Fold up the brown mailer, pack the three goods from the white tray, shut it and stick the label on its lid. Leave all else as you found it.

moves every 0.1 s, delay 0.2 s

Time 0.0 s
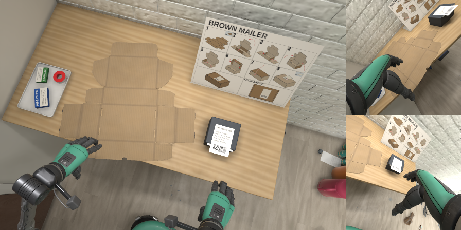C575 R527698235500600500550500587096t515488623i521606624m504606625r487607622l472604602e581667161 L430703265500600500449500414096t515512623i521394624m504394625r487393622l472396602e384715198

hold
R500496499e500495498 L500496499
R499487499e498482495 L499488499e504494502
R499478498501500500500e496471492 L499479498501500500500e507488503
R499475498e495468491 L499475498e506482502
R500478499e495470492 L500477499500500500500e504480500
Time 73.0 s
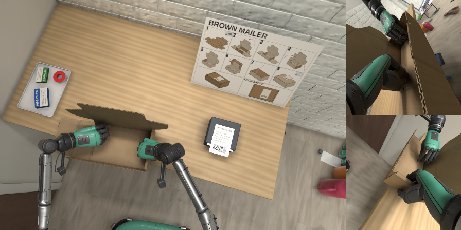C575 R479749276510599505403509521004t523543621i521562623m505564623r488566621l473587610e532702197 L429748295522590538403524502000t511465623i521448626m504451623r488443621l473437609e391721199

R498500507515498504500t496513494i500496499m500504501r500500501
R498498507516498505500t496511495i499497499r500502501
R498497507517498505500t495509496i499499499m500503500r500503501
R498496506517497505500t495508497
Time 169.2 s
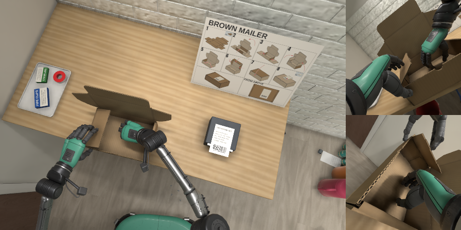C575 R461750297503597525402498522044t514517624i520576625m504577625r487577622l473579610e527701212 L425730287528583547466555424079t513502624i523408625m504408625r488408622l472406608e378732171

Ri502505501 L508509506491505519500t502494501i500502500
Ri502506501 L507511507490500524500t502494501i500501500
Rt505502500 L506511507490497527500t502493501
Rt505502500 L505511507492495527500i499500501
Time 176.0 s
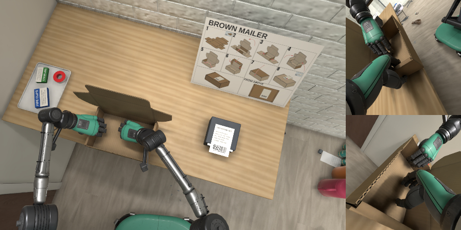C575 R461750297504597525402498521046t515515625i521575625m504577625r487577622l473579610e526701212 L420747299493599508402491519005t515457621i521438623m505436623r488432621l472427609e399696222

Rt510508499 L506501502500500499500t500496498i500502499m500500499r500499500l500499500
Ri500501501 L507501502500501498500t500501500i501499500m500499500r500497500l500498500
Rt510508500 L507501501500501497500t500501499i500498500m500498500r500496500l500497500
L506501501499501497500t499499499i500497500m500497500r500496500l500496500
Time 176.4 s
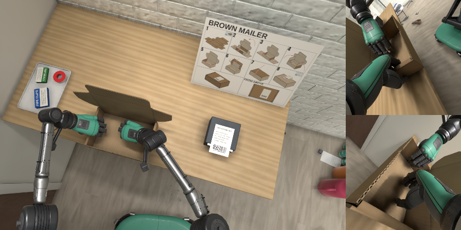C575 R461750297503597525402498521045t515516624i521575625m504577625r487577622l473579610e527701212 L420747299494599508402492519009t515461622i521438623m505436622r488432621l473428609e399696222

Ri500502500 L504502501499501497500t499497498i500497500m500497500r500497500l500496500
L504501502t499504500i500494501m500494501r500495500l500496500
L504502502499500498500t500509501i500494502m500495502r500497501l500498500
Lt500512501r500499501l500501500
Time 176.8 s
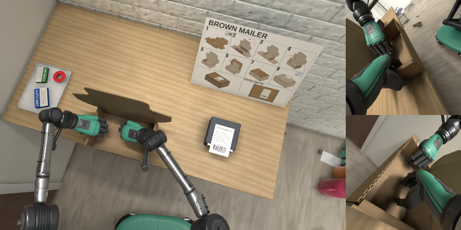C575 R461750297503597525402498521044t515517624i521576625m504577625r487577622l473579610e527701212 L422747299497600508402495520020t515467623i521434624m505431623r488427621l473423609e399696222

Lt500511501i500498501r500502501l500503500
L499501502500500500500t500505500i500499500m500500501l500503500
Ri501501501 Lt500501500i500499500
Rt509506500 Lt500498500
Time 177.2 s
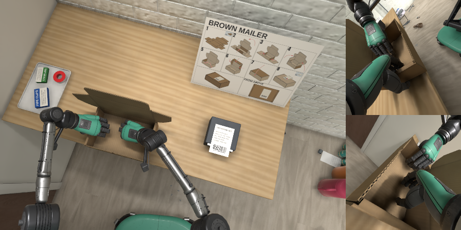C575 R461750297504597525402498521044t516518624i521576625m504577625r487577622l473579610e527701212 L423747299498600507402497520036t515480624i521429625m505428625r488427622l473424609e400696222

Rt509506499 Lt500499500
Rt508506499 Li500501500m499501500r500502500l500501500
Rt508505499i500502500 Lt500496500i500505500m499505500r500505500l500505500
L498502502500500501500m500505500r500505500
L497502502t500496500i500505500m500505500r500506500l500505500
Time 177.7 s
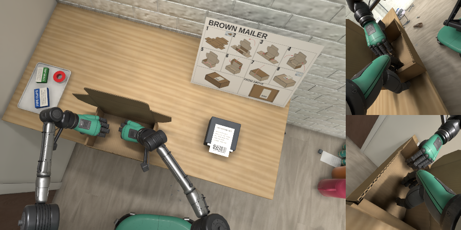C575 R461750297503597525402497521044t516517624i521576626m504577625r487577622l473579610e527701212 L423747299498600507402496520034t515478624i521429625m504429625r488429622l473426609e400696222

Rt508505500i500503500 L497502502500500502500t500496500i500505500m500505500r500506500l500505500
Li500505500m500505500r500506500l500505500
L498502502500500501500t500496500i500505500m500505500r500506500l500505500
L498502502500500501500t500496500i500505500m500505500r500506500l500505500
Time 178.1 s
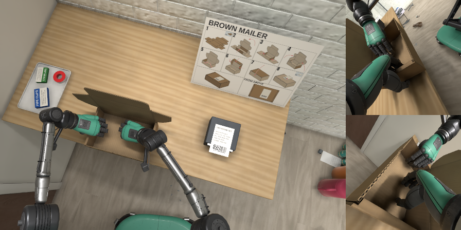C575 R461750297503597525402498521044t516517624i521576625m504577625r487577622l473579610e527701212 L422747299496600508402494520022t515473624i521436625m504436625r488436622l473433609e400696222

L498502502500500502500t500496500i500505500m500505500r500506500l500505500
Rt507505501 L498502502t500496500i500505500m500505500r500501500l500505500
L498502503500500501500t500496500i500506500m500505500r500500499l500505500
Lt500496500i500506500m500501500l500505500
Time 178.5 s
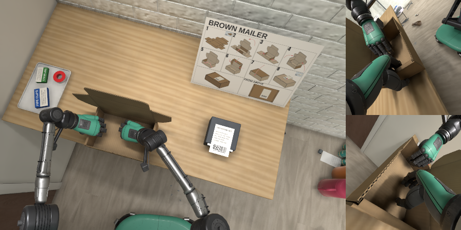C575 R461750297503597525402498521044t516517624i521577625m504577625r487577622l473579610e527701212 L421747299494599508402492520011t515468624i521442626m504442626r487442622l473439609e399696222

Rt507504500 L497502502t500496500i500501499m500500499l500505500
Rt507503500 L497502502t501490497i499508497m500505498r500501499l500503500
Lt503475489i498517492m501510495r500503499
Ri501502501 Lt505462479i498525488m501515493r501505498l501504499
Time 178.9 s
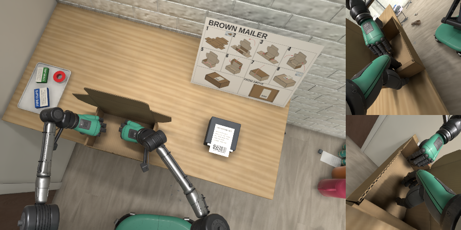C575 R461750297504597525402499521044t515518625i521577625m504577625r487577622l473579610e526701212 L421747299493599509403492521007t515465625i522444626m504442626r487441622l472443610e399696222

Rt507502500 Lt506461477i498526487r501505498
Ll502505498
Rt506502500
Lm502514493
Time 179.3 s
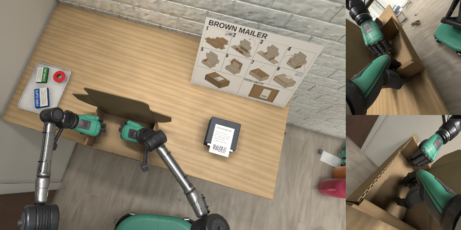C575 R461750297503597525402498521044t516517624i521576626m504577625r487577622l473579610e527701212 L421747299493599509403492521004t515463624i521446626m503444625r488443621l472444610e399696222

Ll501503499
hold
L497501503504499497500t504467483i498522490m499512495r500503499
L497500503509501493500t503471486i498520491m499511495r500502499
Rt505502500 L496498503512502490500t503473488i498518492m500510495
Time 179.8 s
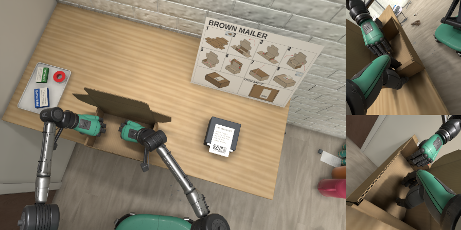C575 R461750297503597525402498521044t515517624i521576626m504577625r487577622l473579610e527701212 L421747299494599509403492521004t516463624i521446626m506444625r488443621l473444609e398698221

L496497503514502489500t503476489m501510495r500502499
L497496504514502488500t503477491i500517493
Ri501503500 L498495504514503488500t503478491m500509496l502504499
L498494504515504488500i500515494m500508496r500501500
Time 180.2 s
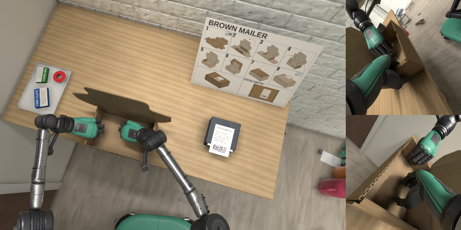C575 R461750297503597525402498521044t516517624i521577626m504577625r487577622l473579610e527701212 L421747299508597525403501524004t515464624i518445626m504444626r488442621l472443610e390706214

Rt505501501 L498495504515504488500t500477491i496513494
Rt504500501 L498495504514505487500t499478491m500507497
L498495505514506487500
Ri502502500 L498496506513506487500l502505498
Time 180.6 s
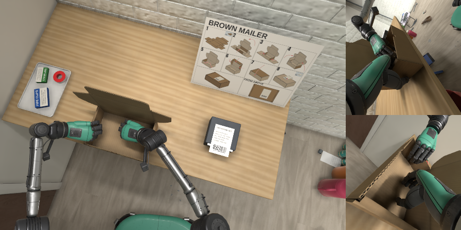C575 R461750297503597525402498522044t515518624i520577625m504577625r487577622l473579610e527701212 L421746300525588541406512532004t517465624i520446626m504445626r487442621l473443610e387711209

L499496506512506488500
Rt505499500 L499498505510504491500t498478492m501506497
L499501504507502494500t495477491i501512495r500502499l501504499
Ri501499501 L498505503
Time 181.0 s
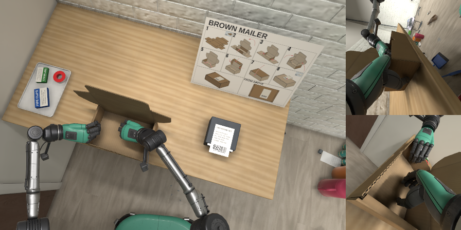C575 R460750297503597525402498521044t514519624i521579625m504577625r487577622l473579610e526701212 L421746302541576550412520543005t521466624i520447625m504446626r488443621l474443610e388712209

Rt506497501 L498507503t492476491i500510496m500504498l499503499
hold
Rt506496501i502498500 Lt491476491
Ri502497500 L498507503504502496500
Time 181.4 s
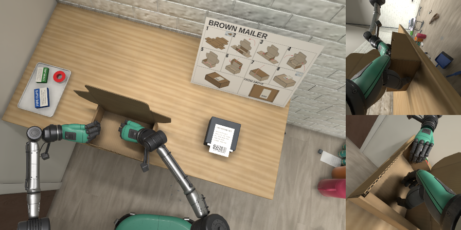C575 R461750297502597526402497521044t514519624i521579626m504577625r487577622l473579610e527701212 L421746302542575552412520543005t521466625i522447625m504446626r487444621l474442610e388712209

hold
Rt507495501i501497500 Lt490477490l500504499
Ri501497500 Lt490477491i499509497m500504498
Ri501496500 L498505503504503496500t490481493i499507498m500503499r501500500
Rt507495501 L498502504504504496500t491484494i499506498m500502499
Rt507495501 L498500505504504496500t492486495i499505498m500501499
Rt507495501 L498499506504504496500t493487496i499504499r500499500
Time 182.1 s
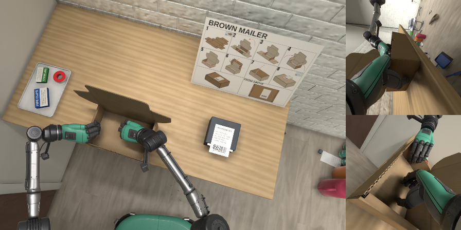C575 R460750297502597526402497521044t514518624i521578626m504577625r487577622l473579610e526701212 L421745302543575551412520544005t518466625i522447626m504446626r488443621l474442610e389711210

Rt507495501 L499499508t494488496l499503499
L499499509503503496500t495489496
Rt507494501 L500499510i500504498
Ri501497499 L501499510r499499500
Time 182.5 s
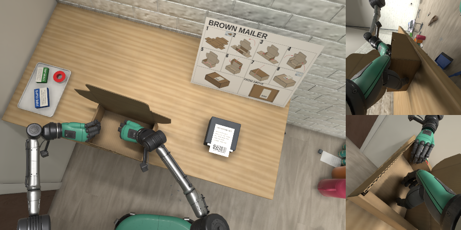C575 R460750297503597526402497521044t514518624i521577626m504577625r487577622l473579610e526701212 L421745304544574551414520546006t516467625i521446626m504445626r488442621l475442610e391708213

L501499510t496490497m500501500l498504499
L501498510
L501498508l497504499
Rt508493501i500500501 Lm500502499
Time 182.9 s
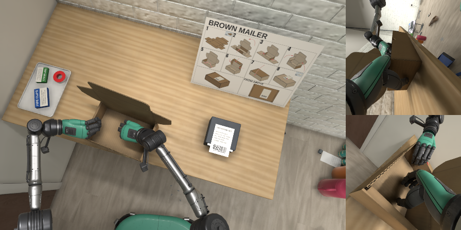C575 R460750297503597525402497521043t513518624i522575625m504577625r487577622l473579610e526701212 L422745307546573550415521548006t515466624i522446626m504444626r487441621l475441610e395701219

hold
Ri500501501 Lt498491497
Rt509494501
Ri501503501 L499499501502499498500
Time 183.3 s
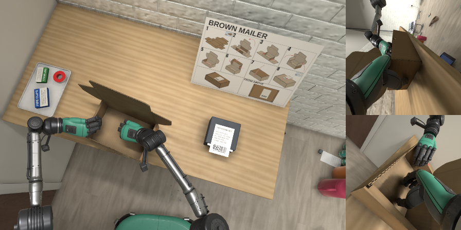C575 R460750297503597526402497521043t513517624i521574625m504577625r487577622l473579610e526701212 L422745308547573550415521548006t515466624i522446626m504444626r487441621l474440610e396699220

L498499497502498499500
Ri500504501 L498499492
L498499490502498499500
Ri500504500 L498499489502498499500t499490497i499503499l497504499
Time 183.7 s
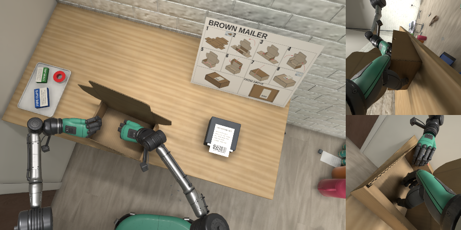C575 R460750297502597525402497521043t513517625i522574625m504577625r487577622l473579610e527701212 L422745306546573551414520548006t514467624i522446626m504445626r487441621l474441610e392706215

Rt508493500i500504500 L498499489502498499500
Ri500504500 L498499490502498499500
L497499490i500503499l499503499
L498499492501500499500l500503499
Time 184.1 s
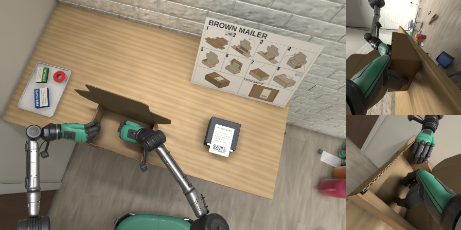C575 R460750297503597525402498521045t516517624i521577625m504577625r487577622l473579610e526701212 L421745302544573553413519545007t514468624i521447626m504445626r487441621l472443610e387713208

Rt505493501 Lm500503498
L499500500501500499500
Rt504493501 Lm500502499
Lt500489497l501502500
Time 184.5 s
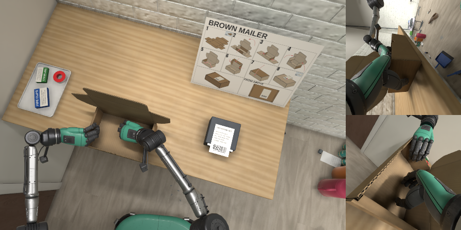C575 R460750297503597525402498521045t517517624i521578625m504577625r487577622l473579610e526701212 L421745299543573554412519544006t514468625i521447626m504446625r487441621l471443609e386716205

Rt503493501 L499501501499501499500
Ri499501500 L499503502497502500500
L499506503495503501500
Rt502493501 L499507504494503502500
